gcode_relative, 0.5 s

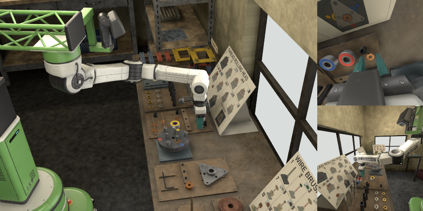R 837 259 834, 0 0 -100, 20 -98 0, 35. Base. Camera 944 -1156 1962, -17 80 -58, 98 18 -5

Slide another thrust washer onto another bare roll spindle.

G91 G1 X-0.1 Y-0.5 Z-11.8 A0.0 B0.0 C0.0 S0.1
